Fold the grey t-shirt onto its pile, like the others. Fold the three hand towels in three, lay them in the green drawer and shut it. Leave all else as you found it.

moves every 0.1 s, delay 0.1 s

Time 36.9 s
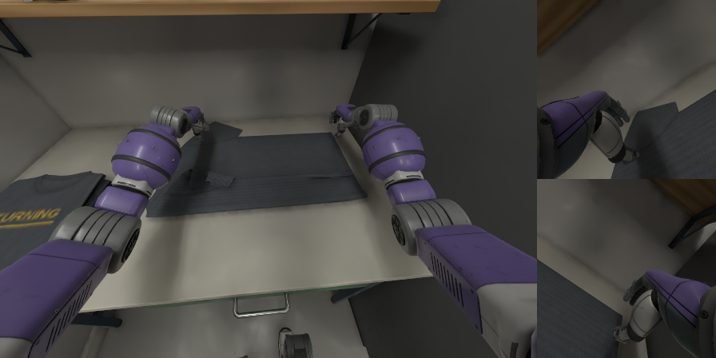C549 R564596398497592539491461592050t515514625i521579625m504579625r487580622e572575284 L438594391496592539509539408049t514485625i521421625m504421625r488420622e430572278 E494549

B559501500
B552501500
B541501499
B530500499
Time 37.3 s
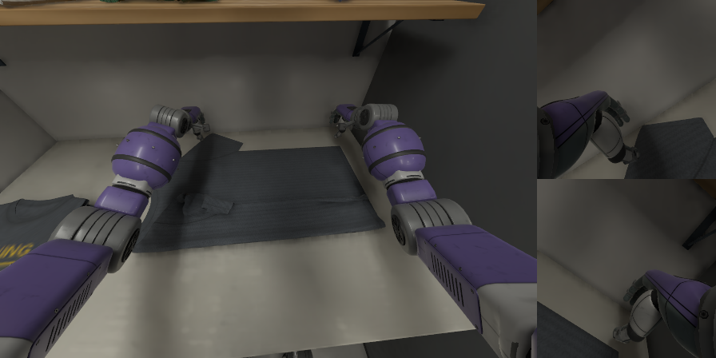C549 R564596397497592538491462592050t515514625i521579625m504579625r487580622e572575283 L438595391496592538509539408049t514485625i521421625m504421625r488420622e430572277 E494549

B517500500
hold
hold
hold
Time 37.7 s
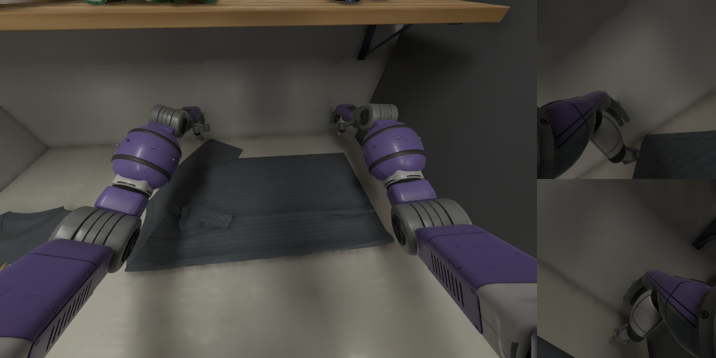C549 R564597397496592538491462592050t515514625i521579625m504579625r487580622e572575283 L438595391496592538509538408049t514485625i521421625m504421625r488420622e430572277 E494549

hold
hold
hold
hold
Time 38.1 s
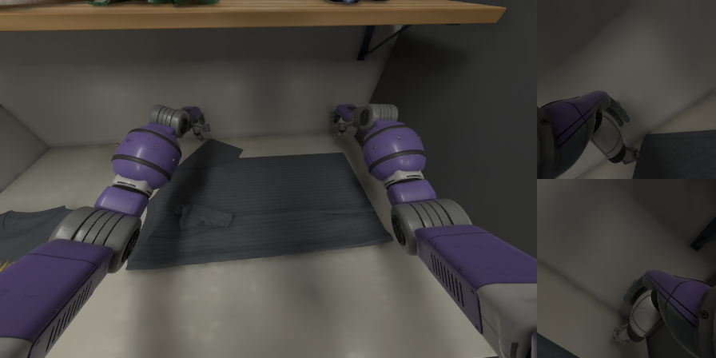C549 R564596397496592538491461592050t515514625i521579625m504579625r487580622e572575284 L438595391496592539509539408049t514485625i521421625m504421625r488420622e430572277 E494549

R504504488495500500500t500501500i500499500m500499500r500499500 L501505495495500500500t501501500m500499500
R507509476490500499500i500499500m500500501r500498500 L503511491490500499500i500499500r500499500
R509512471488500499500t500506499i500497500m500499500 L504514489488500499500
R507513474488500499500t500502500i500498500m500498500 L503514490488500498500t500502500i500498500m500499500
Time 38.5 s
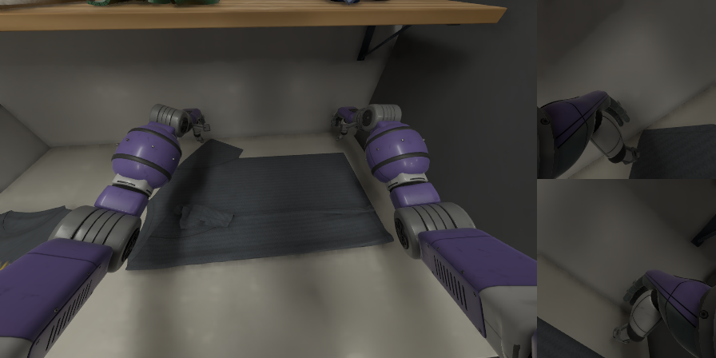C549 R566598393497595532491467594049t515515625i521579625m504579625r488579622e574576282 L438597389497595532509533406050t515486625i521421625m504420625r487420622e430572278 E494549

R506513479488500499500t500504500i500498500 L502515492488500498500i500499500r500499500
R505514484488500499500t500499500m500498500r500499500 L501515494488500499500i500499500m500499500r500499500
R504514489487500499500 L501516497487500499500
R502515493488499499500 L500516499488500499500r500499500
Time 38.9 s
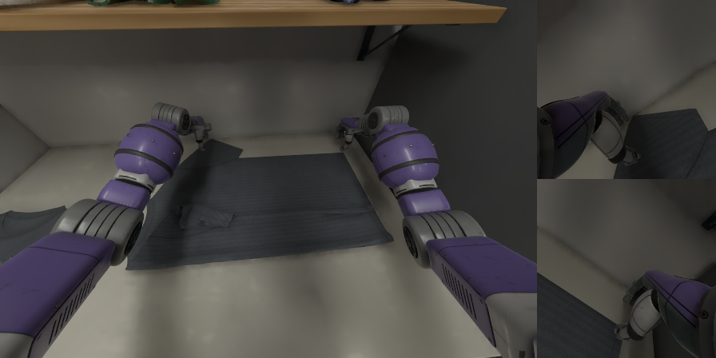C549 R568604383499599517491483598044t515518624i521576625m504577625r488578622e578577279 L439603385499599516510516402053t515487625i521419625m504419625r487419622e432569280 E494549

R500516498491499499500 L501517500491500499500
R500518499494500499500 L500518500495500500500
R500517500496500499500 L500517500496500500500
R500515500497500500500 L499515500497500500500
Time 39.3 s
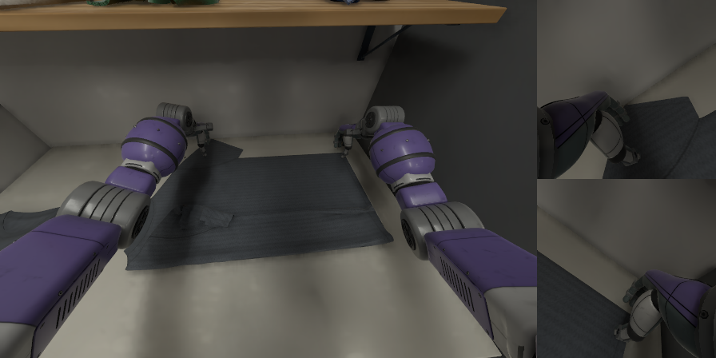C549 R569610381500600503490497599045t515517624i521576625m504577625r488577622e576575282 L439610384500600503510503401053t515487625i521419625m504419625r487418622e436564284 E494549

R500511501 L500511501
R500508501 L500509500
R500507500 L500506500500500500500
R499506500 L500506500
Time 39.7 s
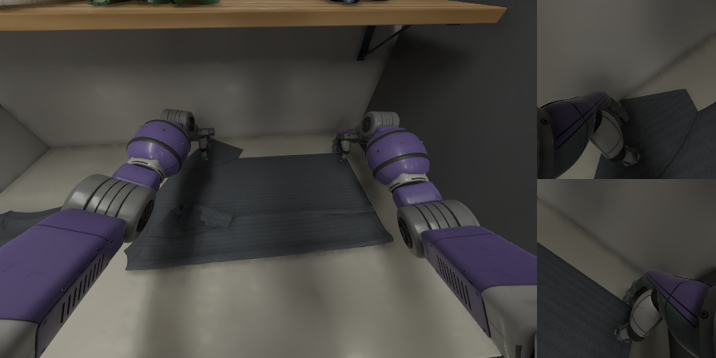C549 R569615381500600500490500600045t515517624i521576625m504577625r488577622e575575283 L439615384500600500510500400053t515487625i521419625m504419625r487418622e438562286 E494549

R500504500
R500502500 L500503500
hold
R500502500 Lm500499500
hold
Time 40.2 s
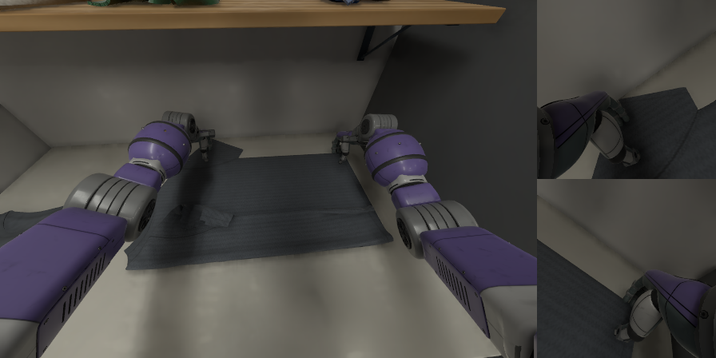C549 R569617381500600500490500600044t515517624i521576625m504577625r488577622e575575283 L439617385500600500510500400053t515488625i521419625m504419625r487418622e439561286 E494549

Li499499500
Rt500502500i500498500m500498500r500497500 L500503499t500497500i500501500m500501501r500502500
R500502499t500505500i500497500r500493500 L500503498t500494500i500503500m500501500r500506500
R500502498t501512498i500493499m500497499 L500503496t501487499i500507500m500503500
R501502497t502521496i500489498m500494499r500495500 L500503495t502478496i500513498m500507498r500505500
R501502496t502525493i500486497m500492498r500497500 L500503495t503471493i499517497m500510498r500504500
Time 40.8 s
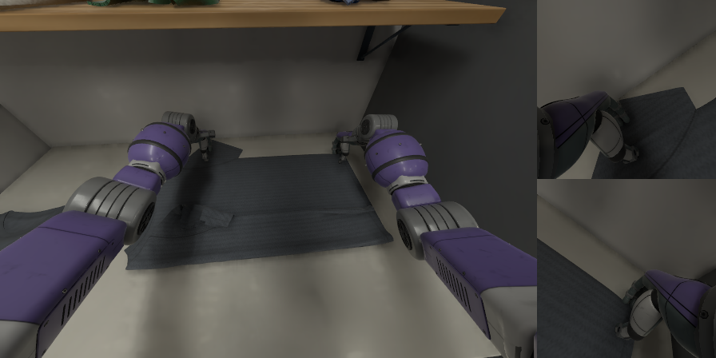C549 R569617380500600500490500600034t515524623i521571625m504574625r488571622e575576283 L439617384500600500510500400044t515481624i521423625m504421625r487423622e438563285 E494549

R500502496t501519495i500489498m500492499r500496500 L500503495i500515497m500510499r500506500
R500501497t500509498i500493499m500494499r500495500 L500502495t500490497m500507500r500507500
R500500497t500500501i500497500m500496500r500494500 L500501496t499501502i500503501m500505501r500508500
R501500497t499496503i500499501r500494500 L500501496t499506503i500500501r500506500
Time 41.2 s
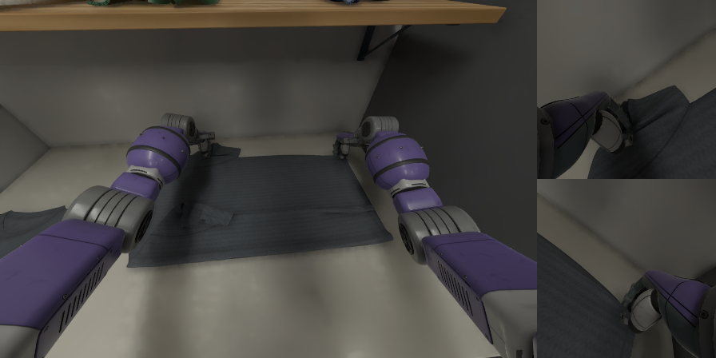C549 R569617379500600501490499600004t517544619i521560623m504565623r488566622e576577281 L440617382500600500510500400006t517457618i521439622m504432623r487430622e436566283 E494549

Rt499494503i500500501m500499501r500495500 L500501496t499508503i500497501m500501501r500503500
R501500498t499494503i500501501m500499501r500496500 L500502496t499510503i500496501r500499500
R500501497m500499501r500497500 L500502497t499512503i500494502m500499501
R500501497t500498501m500498500 L500502497t499507503i500497502m500501501r500501500
